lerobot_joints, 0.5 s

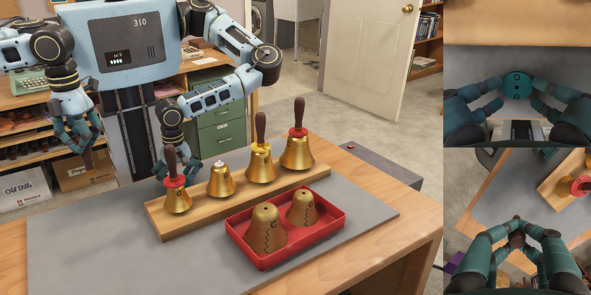R joints 90 63 -82 132 -85 96 -154, 355 -198 249, 0 0 -100, 73 69 0, 0, tips 20 -3 129, 19 6 130, -19 4 130, -19 -5 130. L joints 65 24 -105 115 -122 78 7, 295 27 23, 0 0 -100, 0 -100 0, 40, tips 19 28 112, 19 -28 113, -19 -28 113, -19 28 113. Torso joints 705. Base. Camera 1104 -212 599, -79 37 -49, 46 88 -6
{"right_j1.pos": 90.2, "right_j2.pos": 63.4, "right_j3.pos": -82.5, "right_j4.pos": 132.1, "right_j5.pos": -84.8, "right_j6.pos": 95.8, "right_j7.pos": -154.4, "right_grip.pos": 0, "right_thumb_x.pos": 19.8, "right_thumb_y.pos": -3.2, "right_thumb_z.pos": 129.1, "right_index_x.pos": 18.6, "right_index_y.pos": 5.7, "right_index_z.pos": 130.2, "right_middle_x.pos": -18.6, "right_middle_y.pos": 3.9, "right_middle_z.pos": 129.8, "right_ring_x.pos": -18.6, "right_ring_y.pos": -5.1, "right_ring_z.pos": 129.9, "left_j1.pos": 65.5, "left_j2.pos": 24.4, "left_j3.pos": -104.7, "left_j4.pos": 115.1, "left_j5.pos": -121.7, "left_j6.pos": 78.4, "left_j7.pos": 7.2, "left_grip.pos": 36, "left_thumb_x.pos": 18.6, "left_thumb_y.pos": 28.2, "left_thumb_z.pos": 112.4, "left_index_x.pos": 18.6, "left_index_y.pos": -28.3, "left_index_z.pos": 112.9, "left_middle_x.pos": -18.6, "left_middle_y.pos": -28.3, "left_middle_z.pos": 112.8, "left_ring_x.pos": -18.6, "left_ring_y.pos": 28.2, "left_ring_z.pos": 112.8, "t1.pos": 705.3, "forward.pos": 0.0, "left.pos": 0.0, "turn_left.pos": 0.0}

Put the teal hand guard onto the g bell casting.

{"right_j1.pos": 90.2, "right_j2.pos": 63.4, "right_j3.pos": -82.5, "right_j4.pos": 132.1, "right_j5.pos": -84.8, "right_j6.pos": 95.8, "right_j7.pos": -154.4, "right_grip.pos": 0, "right_thumb_x.pos": 19.0, "right_thumb_y.pos": 25.9, "right_thumb_z.pos": 107.2, "right_index_x.pos": 18.6, "right_index_y.pos": -36.2, "right_index_z.pos": 90.6, "right_middle_x.pos": -18.6, "right_middle_y.pos": -37.5, "right_middle_z.pos": 90.5, "right_ring_x.pos": -18.6, "right_ring_y.pos": 36.7, "right_ring_z.pos": 91.4, "left_j1.pos": 64.4, "left_j2.pos": 24.0, "left_j3.pos": -105.7, "left_j4.pos": 113.4, "left_j5.pos": -123.0, "left_j6.pos": 77.2, "left_j7.pos": 6.8, "left_grip.pos": 33, "left_thumb_x.pos": 18.6, "left_thumb_y.pos": 25.2, "left_thumb_z.pos": 109.4, "left_index_x.pos": 18.6, "left_index_y.pos": -26.3, "left_index_z.pos": 109.9, "left_middle_x.pos": -18.6, "left_middle_y.pos": -25.3, "left_middle_z.pos": 109.8, "left_ring_x.pos": -18.6, "left_ring_y.pos": 26.2, "left_ring_z.pos": 109.8, "t1.pos": 705.3, "forward.pos": 0.0, "left.pos": 0.0, "turn_left.pos": 0.0}
